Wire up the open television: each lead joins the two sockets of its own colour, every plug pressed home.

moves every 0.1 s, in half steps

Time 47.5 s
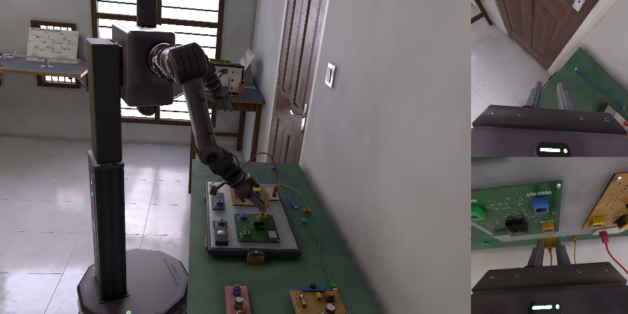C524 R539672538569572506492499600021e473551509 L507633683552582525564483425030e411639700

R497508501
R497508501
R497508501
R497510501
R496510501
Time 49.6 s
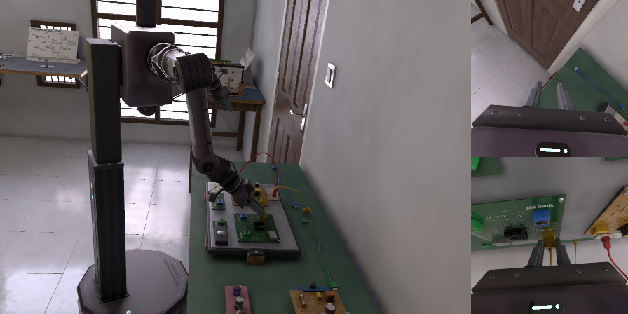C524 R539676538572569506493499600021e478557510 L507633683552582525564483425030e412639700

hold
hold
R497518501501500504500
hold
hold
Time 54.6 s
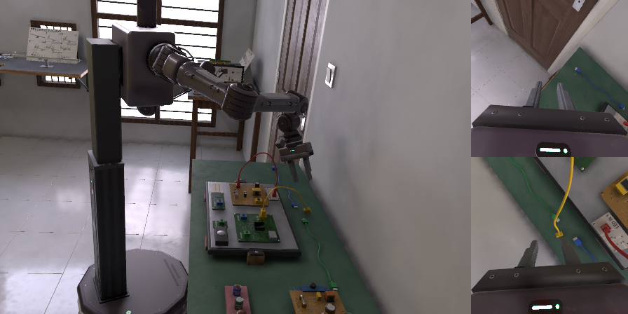C524 R578661568532588465423546544044e512582537 L507633683552582525564483425030e411639700

R524582515470480512500e543532582
R516570508476484508500e529532568
R509556503483488506500
R504538499492494505500
R500522500497498503500
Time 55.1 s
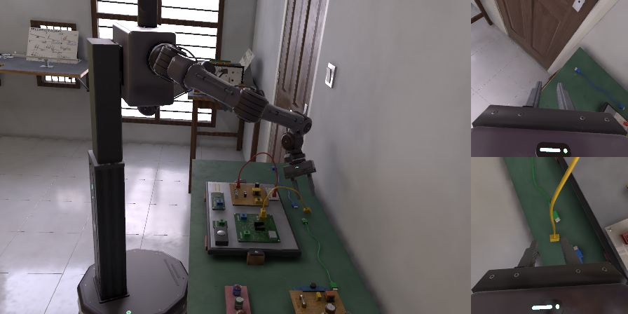C524 R584678570530582452414545524044e519588552 L507633683552582525564483425030e411639701

R497508501
hold
hold
hold
R498500499
R499506497
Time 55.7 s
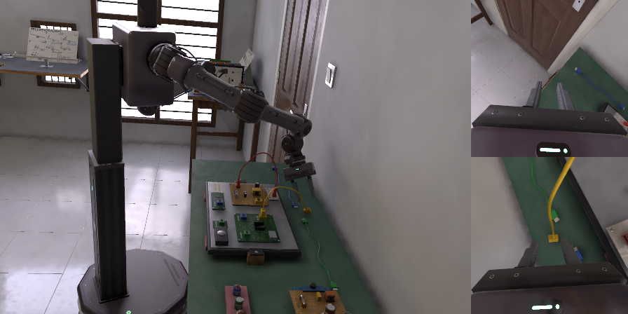C524 R584679571530582452414545524044e519589553 L507633683552582525564483425030e411639700

R499512497499500497500
R502522494497502497500
R503530492
R503530492
R502524494
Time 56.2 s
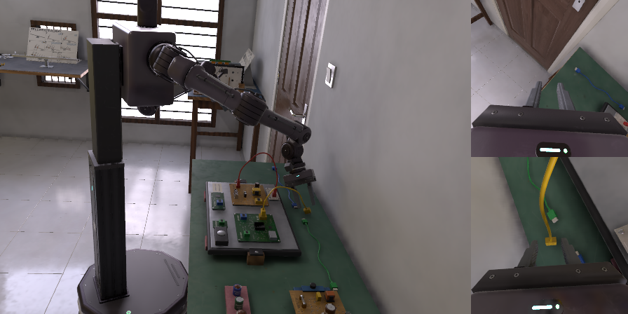C524 R585686569530581450415546524044e519592555 L507633683552582525564483425030e411639700

R501514496
R499508497
hold
hold
R497498501498502499460
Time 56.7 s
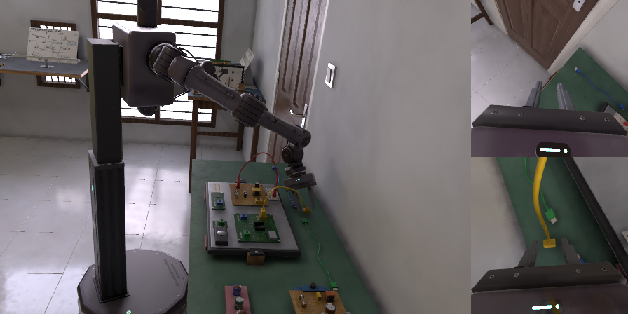C524 R586689568530581450415546524044e519593556 L507633683552582525564483425030e411639700

R497498501498502499460
R497496501500500500460
hold
hold
R497498501501500498465
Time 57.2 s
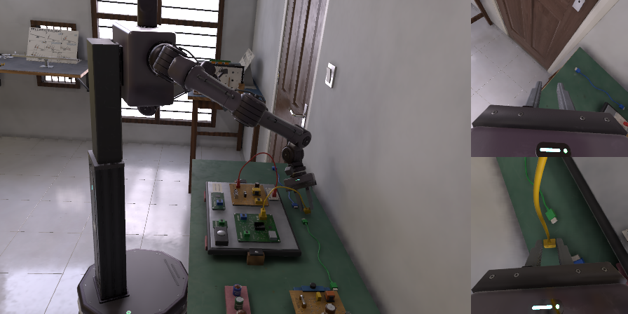C524 R586689568530581450415546524022e519593557 L507633683552582525564483425030e411639700

hold
hold
hold
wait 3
R496490501
R496478501501496503500
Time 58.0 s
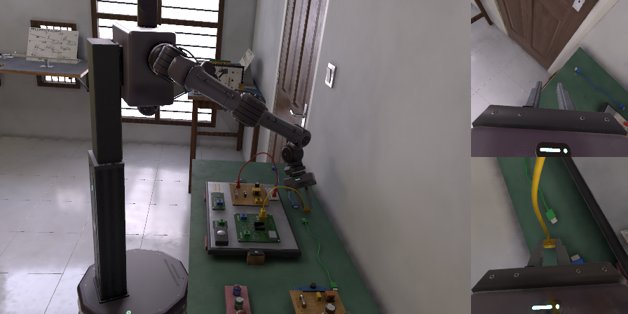C524 R585689568531581450415547524021e519593556 L507633683552582525564483425030e411639700

R494458500502490505500
R490442498505484508500
R483430500508474513500
R475426497509464516500
R469436497507454515500
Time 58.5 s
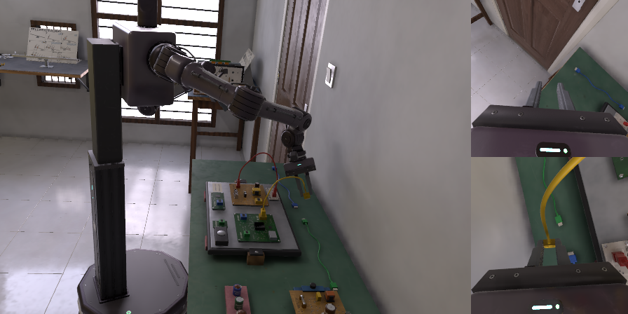C524 R582673568532587461408537508021e516584542 L507633683552582525564483425030e411639700

R460452498507448515500
R454470498507444511500
R448486496505440508500
R444496497502438505500
R444496497500436500500
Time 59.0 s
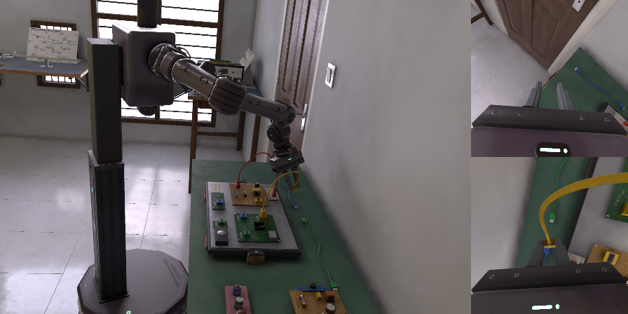C524 R570666567538591484413529459021e501574523 L507633683552582525564483425030e411639700

R442498496495436496500
R442498496491438490500
R443498498486440486500
R444500497481440482500
R444500497478442479500
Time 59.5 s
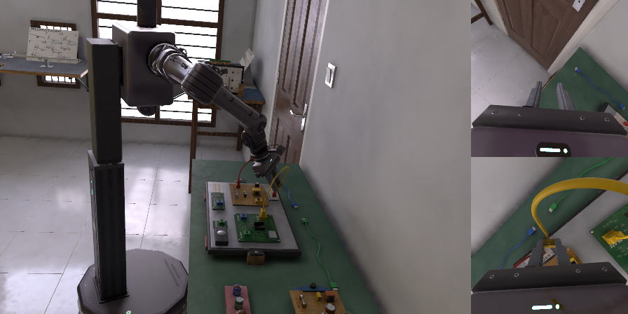C524 R553666565552585501459526413021e483564512 L507633683552582525564483425030e411639700

R444500497474444478500e453470483
R448504498471448475500
R454506498471454475500
R463510497473462480500
R473510499478472484500
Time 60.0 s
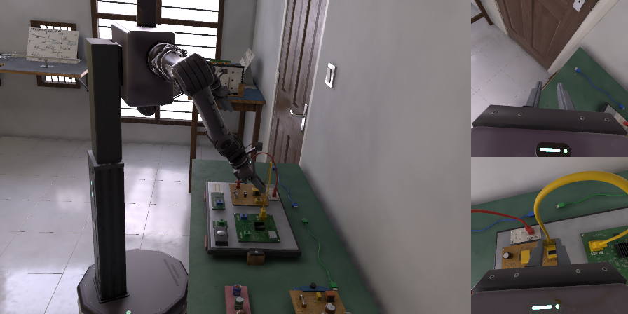C524 R541669564566575506503506400021e477559509 L507633683552582525564483425030e411638701

R483510500485484488500
R489508500492492493500
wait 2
R497498501
hold
R497500501
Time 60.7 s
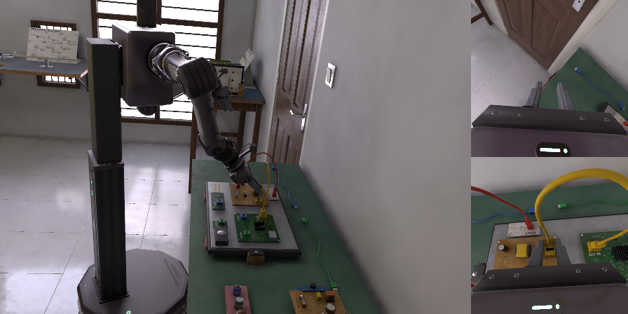C524 R539670564569572506508500400021e479561510 L507633683552582525564483425030e411638701

R495502502
R493506502
R493508502
R493510502500498500500
R495510502
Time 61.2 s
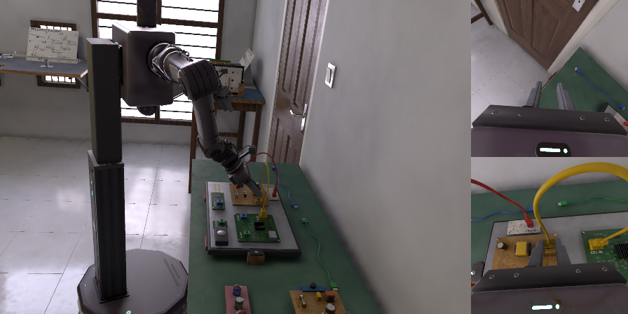C524 R538673564569572506509500400021e481562511 L507633683552582525564483425030e411638701

R496508501
R496508501
R497510501
R497510501
R496512501
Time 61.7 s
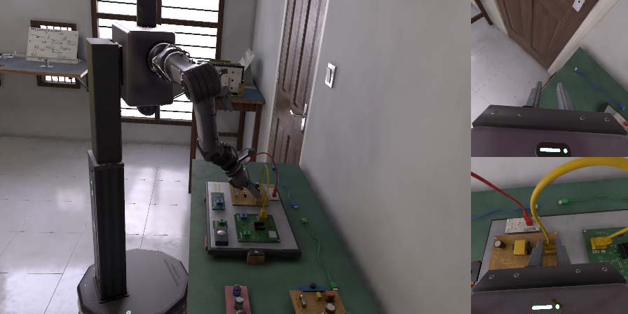C524 R538675564570571507509500400021e483564511 L507633683552582525564483425030e411638701

R496516501
R495520502
R495522502
R495526502
R495522502
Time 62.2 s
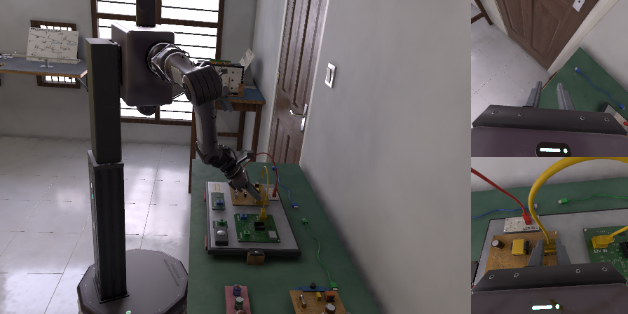C524 R538676564571570506509500400021e484566512 L507633683552582525564483425030e412638701

R493524502
hold
hold
hold
R497512501499498502500
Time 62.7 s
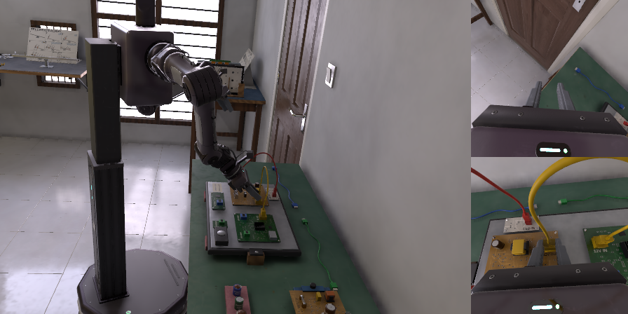C524 R538676564571570506508500400021e485567512 L506633683552582525564483425030e411638701

R499500502500500500500
R499496502500500500500
hold
R499494502501500498500
hold
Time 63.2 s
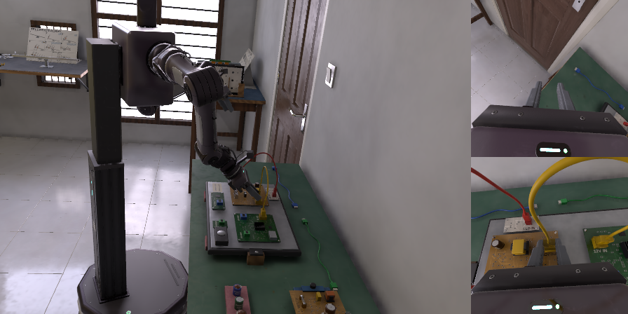C524 R538676564571570506508500400021e484566512 L507633683552582525564483425030e411639700

hold
R497498501500500500500
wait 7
R497498501500500500517
hold
hold
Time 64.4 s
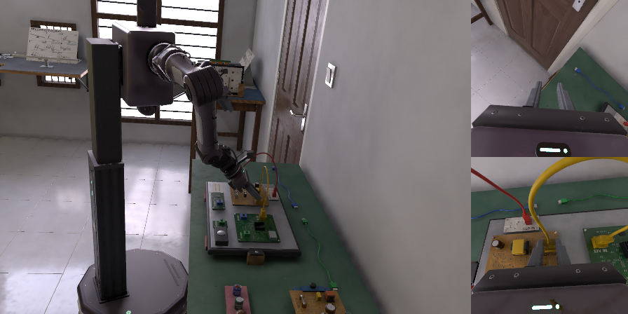C524 R538676564571570506508500400021e484566512 L507633683552582525564483425030e411638701

hold
hold
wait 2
R494494500
R489486500502498501500
R478476501504498506500
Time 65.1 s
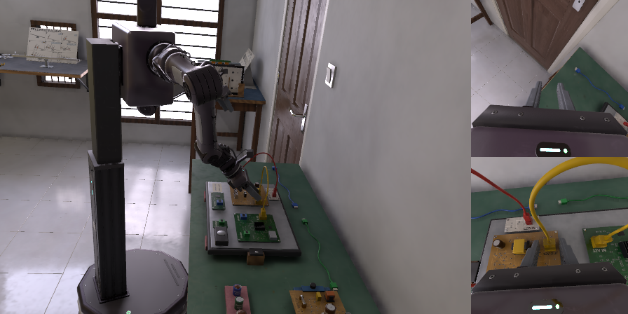C524 R538675564571571507509501400038e483565512 L507633683552582525564483425030e411638701

R468468499507498511500
R464458493512494515500
R464448489517492519500
R466440481520490520500
R475438474525488520500
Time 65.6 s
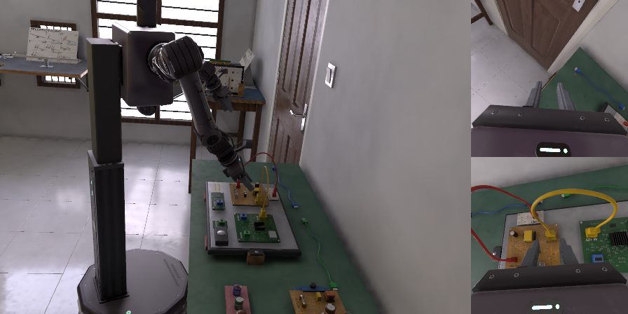C524 R529663561559578520514515402038e467545509 L507633683552582525564483425030e411638701

R484436467530486522500
R492434463533486521500
R500436460532486518500e454464515
R506438460529484515500
R521442459519484507500
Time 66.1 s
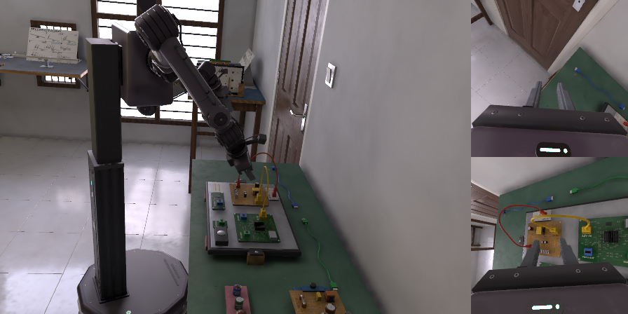C524 R528646551540578549521544413038e452531514 L507633683552582525564483425030e411639700

R538452459508484496500
R554466469494482487500
R563480485482480479500
R562490510477476477500
R557496538474472478500
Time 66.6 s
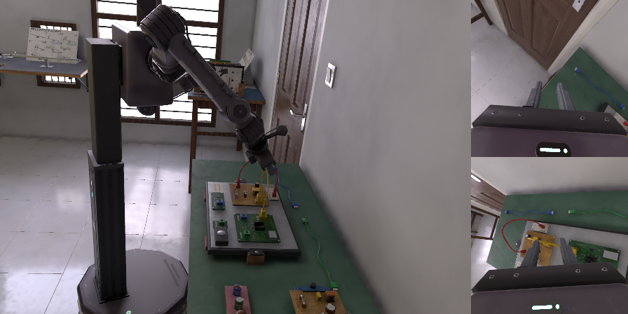C524 R542638544540576551539537415038e457531514 L507633683552582525564483425030e411639700

R546502566473468480500
R534506589474464484500
R530508600475460487500
R528510604478460485500
R528512604483460488500
